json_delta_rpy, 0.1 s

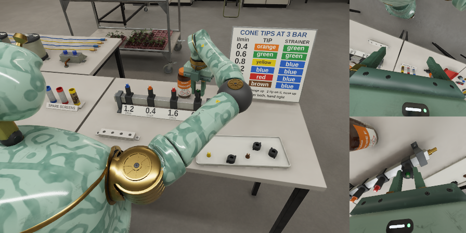R 575 -378 127, 0 0 -100, -40 -92 0, 28. L 292 166 372, 1 0 -100, 0 100 0, 110. Base. Camera -195 -344 674, 75 6 -66, 5 -100 -4

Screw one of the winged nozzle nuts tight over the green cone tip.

{"right": {"rotation": {"roll": 0.0, "pitch": 0.2, "yaw": -12.7}, "grip": 0.16}}
